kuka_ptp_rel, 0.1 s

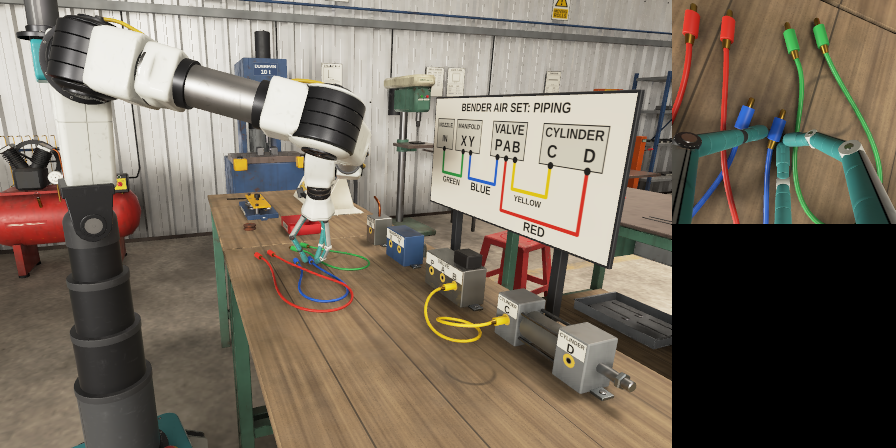R joints 73 44 -96 95 -100 55 -102, 519 -69 17, 13 30 -94, 90 -43 -1, 13, tips 0 -28 200, 6 2 200, -5 1 200. Torso joints 422. Camera -57 -1014 419, 54 80 -27, 83 -56 0

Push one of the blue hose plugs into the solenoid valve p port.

PTP_REL {A1 -0.02, A2 -0.07, A3 0.01, A4 -0.13, A5 0.06, A6 0.01, A7 -0.07}
GRIP(0.2)
SET_thumb({thumb_x 0.0, thumb_y 1.9, thumb_z 0.0})
